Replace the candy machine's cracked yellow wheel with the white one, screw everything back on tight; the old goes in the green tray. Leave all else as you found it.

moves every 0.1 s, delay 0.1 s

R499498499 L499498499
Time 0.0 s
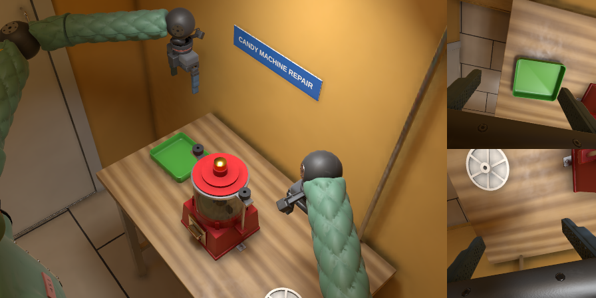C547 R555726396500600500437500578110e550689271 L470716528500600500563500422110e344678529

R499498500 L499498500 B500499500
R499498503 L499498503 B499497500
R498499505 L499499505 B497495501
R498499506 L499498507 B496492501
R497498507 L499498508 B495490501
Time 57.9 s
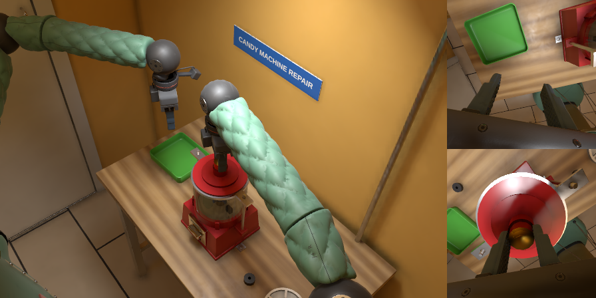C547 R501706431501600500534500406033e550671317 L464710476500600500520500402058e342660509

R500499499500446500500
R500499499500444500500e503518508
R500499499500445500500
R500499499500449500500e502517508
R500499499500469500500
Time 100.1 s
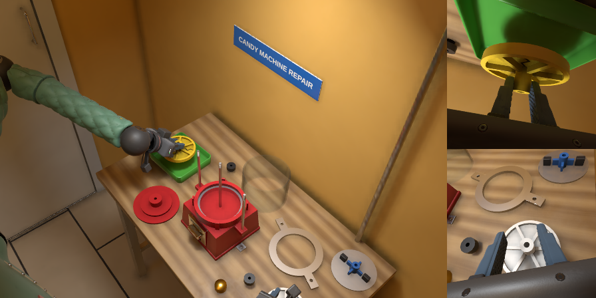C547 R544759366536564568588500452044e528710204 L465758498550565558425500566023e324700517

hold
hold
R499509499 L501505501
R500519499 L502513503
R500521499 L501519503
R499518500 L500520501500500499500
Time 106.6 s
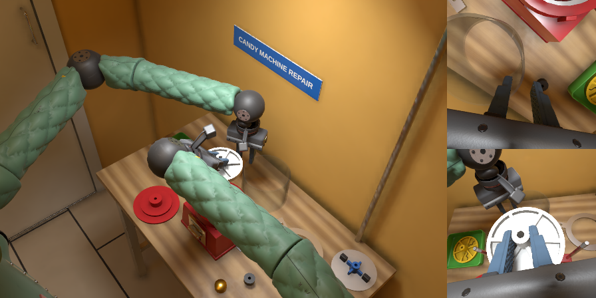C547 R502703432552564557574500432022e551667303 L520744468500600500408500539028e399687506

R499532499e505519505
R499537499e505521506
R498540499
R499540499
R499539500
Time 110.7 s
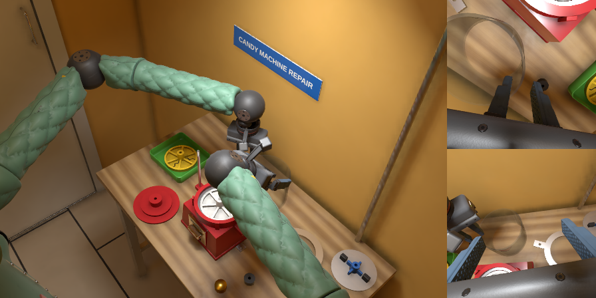C547 R536709427554564555571500429109e555678281 L520743468500600500408500539028e399687506

R541527486500502500500
R540528485500502500500
R538528483500502500500
R538528482500502500500
R538529481500503500500e499518481
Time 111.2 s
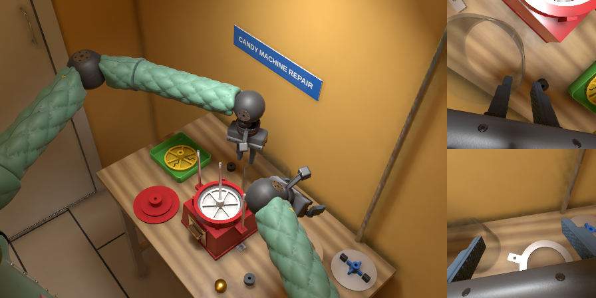C547 R559726419556564552568500427109e555690267 L520744468500600500408500539028e399687506

R538530480e498517482
R536529480500502499500e497515484
R536530479
R535529478500502500500
R532529477500502500500
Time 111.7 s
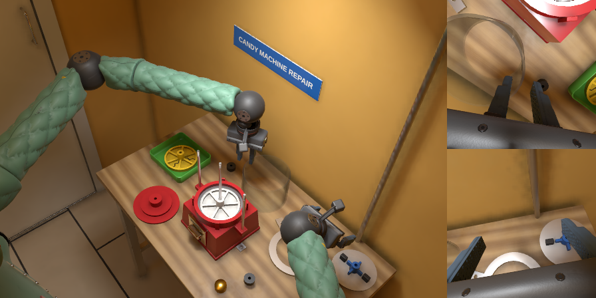C547 R581743408558564550566500424109e553699254 L520744468500600500408500539028e399688506

R528528478
R524525480500501500500
R518521484
R511516490
R505507495
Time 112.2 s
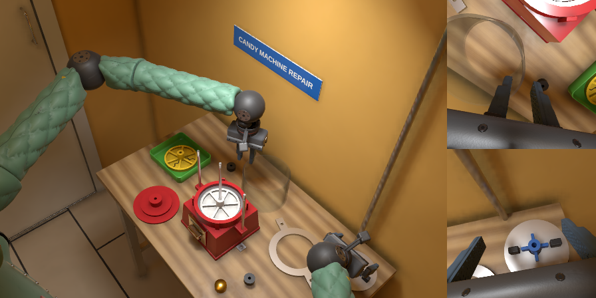C547 R596759397559564549564500423109e551706245 L520744468500600500408500539028e398687506

hold
R498498500
hold
R499500500
R499508500
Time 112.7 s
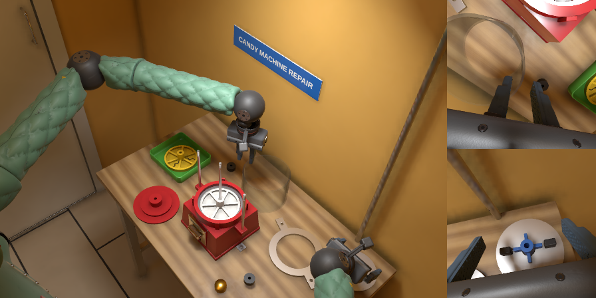C547 R597761396559564549564500423109e551707244 L520744468500600500408500539028e398687506

R498517499
R498520499
R499518500
R499515500
R498509500
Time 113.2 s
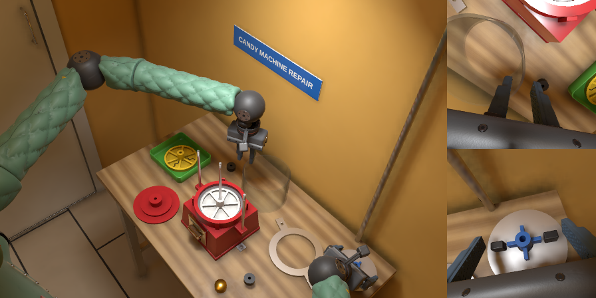C547 R597771395559564549564500423109e551711245 L520744468500600500408500539028e399687506

R498504500
R499500500
hold
R499498500500500500478
hold
hold
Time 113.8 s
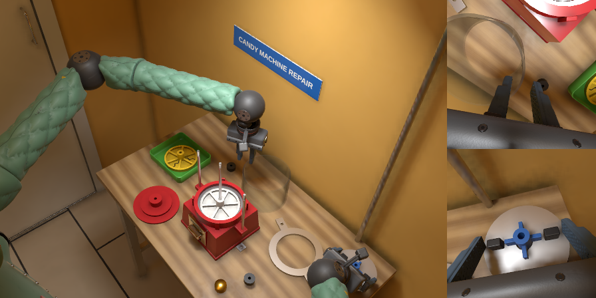C547 R597773395559564549564500423109e551712245 L520744468500600500408500539028e398687506

hold
hold
hold
R499487500 L498509501
R497475501 L497518501499500500500
R491462504 L497521501
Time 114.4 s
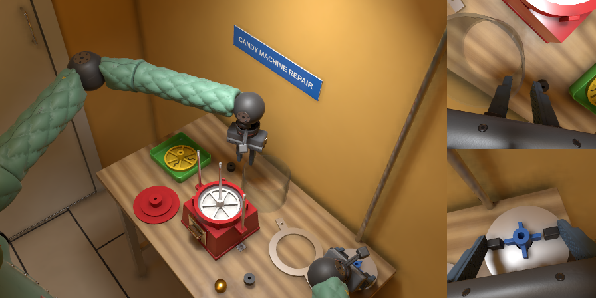C547 R597770395559564549564500423099e551711245 L520747468500600500408500539028e398688506

R483454506e502484507 L499518501500500500500
R476453509e503483510 L499515500
R470455511e504485514 L499510499500500500472
R467458513e504486516 L499504500
R465460514e505485518 Le504504498
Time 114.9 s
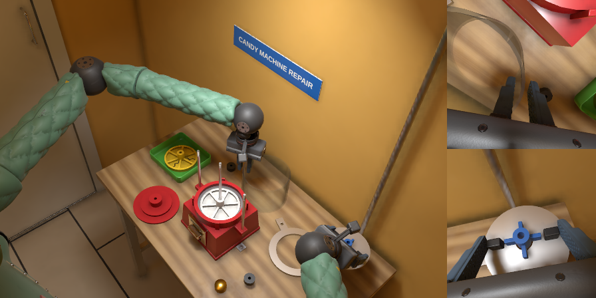C547 R586747400559564549564500423099e551703246 L520755469499600500408500539009e399693507

R463462514
R463462515
R461465515 L498500500
R460464516
R459465516
